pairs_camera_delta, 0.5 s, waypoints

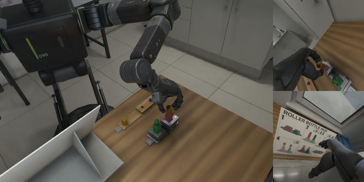R -377 31 539, 9 72 69, 35 62 -70, 96, tips 15 -12 123, 21 106 124, 4 106 125, -13 107 122, -28 104 102. L 117 60 713, 9 72 69, -93 31 -21, 28, tips 15 -25 124, 24 -68 125, 7 -68 125, -10 -40 66, -21 -39 60. Base. Camera 641, -9 -72 -69

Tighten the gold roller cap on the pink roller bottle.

R: position x=+0 y=-1 z=+0 | L: position x=+0 y=+0 z=+1 rotation rx=+0.0 ry=+0.5 rz=+0.6 grip=-10 thumb thumb_x=+0 thumb_y=-8 thumb_z=+0 index index_x=+0 index_y=+4 index_z=+0 middle middle_x=+0 middle_y=+5 middle_z=+0 ring ring_x=+0 ring_y=+0 ring_z=+0 little little_x=+0 little_y=+0 little_z=+0 | base forward=+0 left=+0 turn_left=+0.0
